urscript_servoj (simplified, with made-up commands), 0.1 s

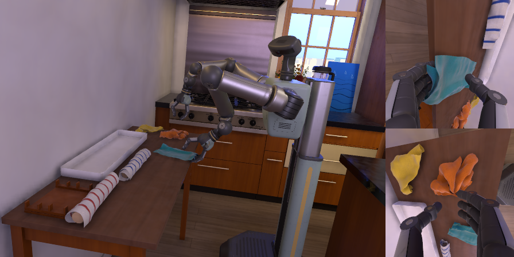R joints 117 35 -115 92 -72 10 -34, 630 -221 152, 23 1 -97, -97 -1 -23, 31, tips 0 -25 145, 23 23 146, 0 23 147, -23 23 146. L joints 109 10 -131 133 -74 -51 36, 498 107 32, 72 -1 -69, 69 0 72, 58, tips 0 41 145, 23 -35 147, 0 -35 147, -23 -35 147. Torso joints 685. Base. Camera 326 1467 545, 12 -96 -27, -99 -14 8
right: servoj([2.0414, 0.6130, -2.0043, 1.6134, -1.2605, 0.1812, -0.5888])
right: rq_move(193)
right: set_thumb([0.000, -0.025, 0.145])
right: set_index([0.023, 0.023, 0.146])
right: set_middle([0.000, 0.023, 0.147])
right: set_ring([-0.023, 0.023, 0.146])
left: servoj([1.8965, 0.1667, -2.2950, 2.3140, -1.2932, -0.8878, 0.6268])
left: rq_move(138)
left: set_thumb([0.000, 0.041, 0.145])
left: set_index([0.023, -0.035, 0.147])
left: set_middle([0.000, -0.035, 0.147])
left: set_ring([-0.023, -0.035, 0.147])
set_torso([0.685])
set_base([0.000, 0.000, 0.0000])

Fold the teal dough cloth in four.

right: servoj([2.0409, 0.6122, -2.0045, 1.6121, -1.2603, 0.1815, -0.5894])
right: set_middle([0.000, 0.023, 0.146])
right: set_ring([-0.023, 0.024, 0.146])
left: servoj([1.8920, 0.1596, -2.2978, 2.3139, -1.3012, -0.8925, 0.6410])
left: rq_move(143)
left: set_thumb([0.000, 0.031, 0.145])
left: set_index([0.023, -0.040, 0.147])
left: set_middle([0.000, -0.040, 0.147])
left: set_ring([-0.023, -0.038, 0.147])
set_base([0.000, 0.000, -0.0003])
